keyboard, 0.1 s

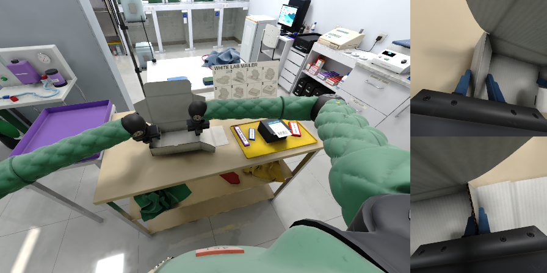R -40 608 586, -5 96 26, 98 -1 21, 3. L -261 577 520, 5 88 47, 97 -15 18, 35. Base. Head -14 47. Camera 1445, 0 73 68, 100 0 0

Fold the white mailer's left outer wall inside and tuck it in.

L> a1 f3 i1 j3 x10
